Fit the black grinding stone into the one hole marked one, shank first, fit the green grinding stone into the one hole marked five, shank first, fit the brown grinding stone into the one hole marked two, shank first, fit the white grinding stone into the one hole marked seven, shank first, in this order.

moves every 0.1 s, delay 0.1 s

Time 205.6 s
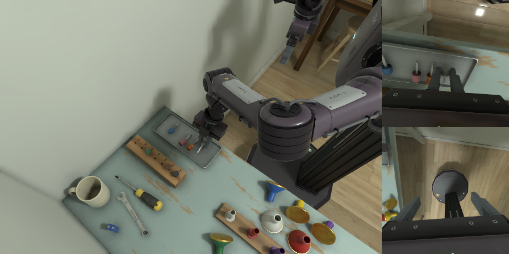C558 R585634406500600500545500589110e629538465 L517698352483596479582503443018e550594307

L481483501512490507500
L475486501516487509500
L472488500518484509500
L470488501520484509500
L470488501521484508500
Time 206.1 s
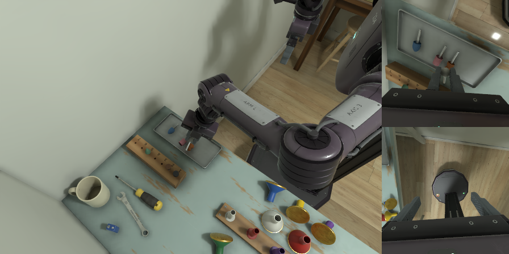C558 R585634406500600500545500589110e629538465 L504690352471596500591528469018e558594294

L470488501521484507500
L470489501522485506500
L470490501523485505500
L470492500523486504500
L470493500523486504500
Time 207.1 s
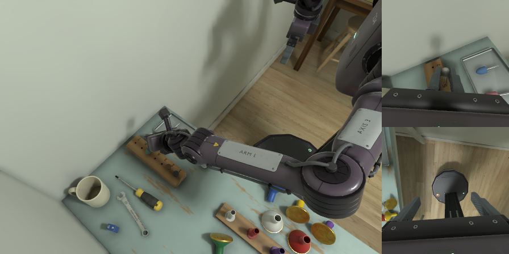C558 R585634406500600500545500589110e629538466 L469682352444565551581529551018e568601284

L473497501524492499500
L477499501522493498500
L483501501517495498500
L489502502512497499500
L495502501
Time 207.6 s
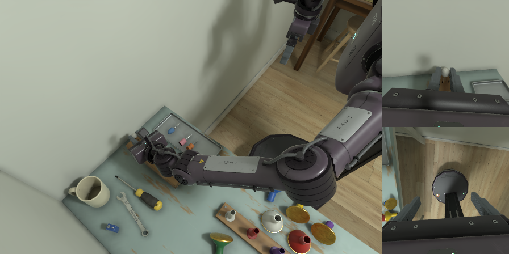C558 R585634406500600500545500589110e629538466 L455682351438544565573503568018e562607291

L500502501502500500500
hold
hold
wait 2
L501500500499500500500
L501501500
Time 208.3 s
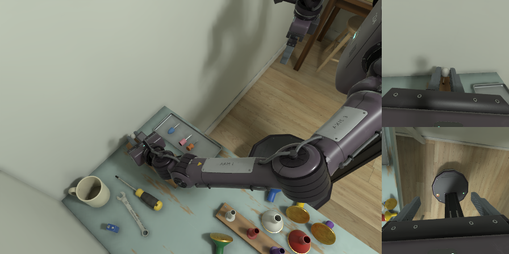C558 R585634406500600500545500589110e629538466 L454683352438542566573500568018e561610293

L501502500499500500500
L502503500
L502504500
L501503500
L501503500
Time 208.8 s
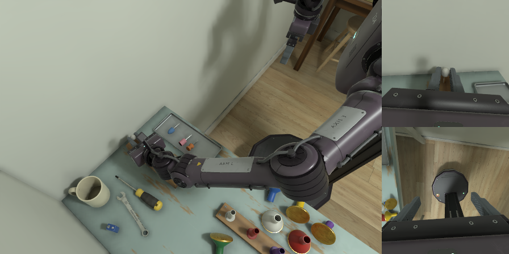C558 R585634406500600500545500589110e629538466 L454685352438543566573501568018e560610293

L502503501
L502503501
L501503501
L501503500
L502503500
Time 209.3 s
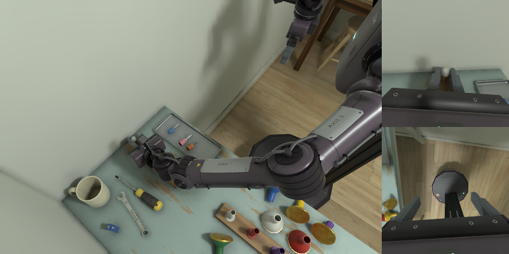C558 R585634406500600500545500589110e629538466 L454688352438543566573501568018e559612295

L502503500
L501503500
L501503501
L502503501
hold
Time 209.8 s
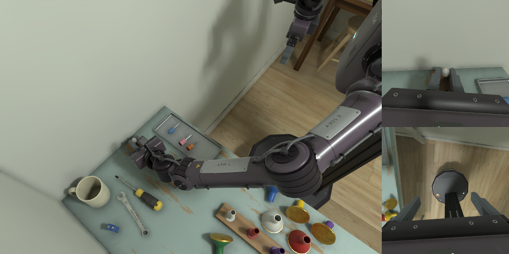C558 R585634406500600500545500589110e629538466 L454690352438543566573500568018e559614296

hold
L502500500500500500510
hold
L502499500
hold
L502498501
L502496501
L502495500
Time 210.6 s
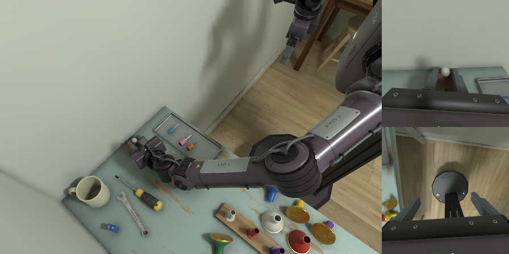C558 R585634406500600500545500589110e629538466 L454690352438543566573500568028e559614296

L503494499
L505489496
L507484493500500500512
L511479490
L513474488
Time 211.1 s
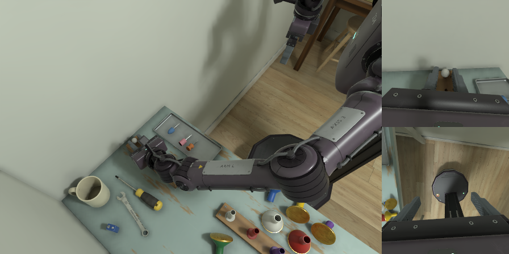C558 R585634406500600500545500589110e629538466 L456686350438543566573500569028e561611292

L514472486
L515471486
L514473488500500500500
L512477490
L509484492
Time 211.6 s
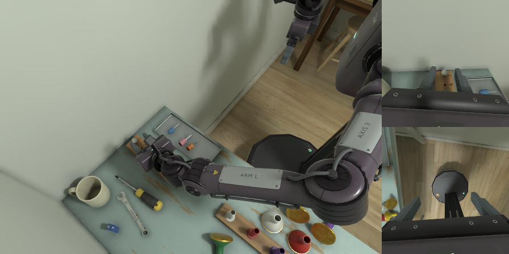C558 R585634406500600500545500589110e629538466 L463672342438543565573501569040e572602281

L506489495
hold
hold
hold
hold
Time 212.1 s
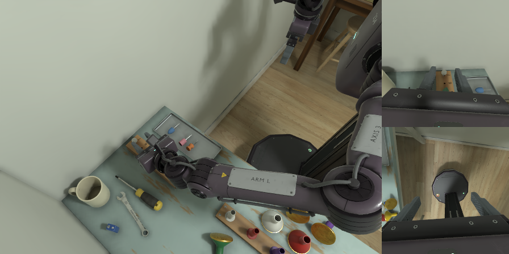C558 R585634406500600500545500589110e629538466 L465667340438543565573500569040e576601278

hold
hold
hold
hold
hold
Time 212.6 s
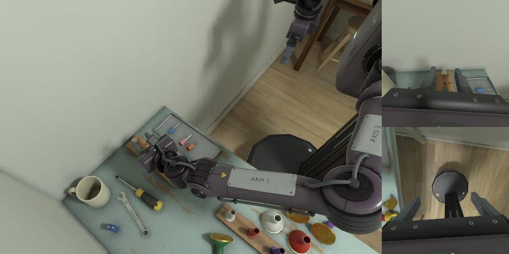C558 R585634406500600500545500589110e629538466 L465667340438543565573500569040e576601278

hold
hold
hold
hold
hold
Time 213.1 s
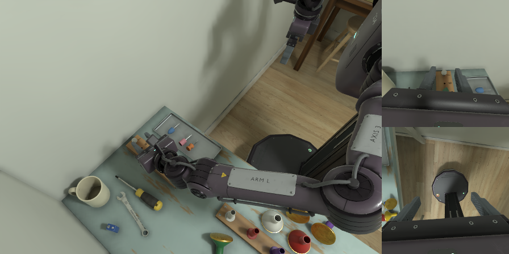C558 R585634406500600500545500589110e629538466 L465667340438543565573500569040e576601278

done
